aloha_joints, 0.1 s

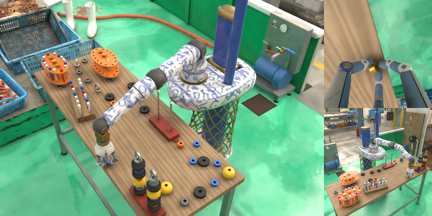R joints -21 83 -30 36 33 66 49, 691 132 19, 0 0 -100, 69 -73 0, 20, tips 0 -22 146, 10 6 142, -16 13 145. Torso joints 579. Base. Camera 1092 1147 1326, -43 -61 -67, -82 58 1
[-0.361, 1.443, -0.531, 0.624, 0.576, 1.161, 0.846, 0.14, 0.000, -0.022, 0.146, 0.010, 0.006, 0.142, -0.016, 0.013, 0.145, 0.579, 0.000, 0.000, 0.000]

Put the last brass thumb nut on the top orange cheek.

[-0.361, 1.443, -0.531, 0.624, 0.576, 1.161, 0.847, 0.04, 0.000, -0.015, 0.143, 0.010, 0.006, 0.141, -0.010, 0.004, 0.142, 0.579, 0.000, 0.000, 0.000]
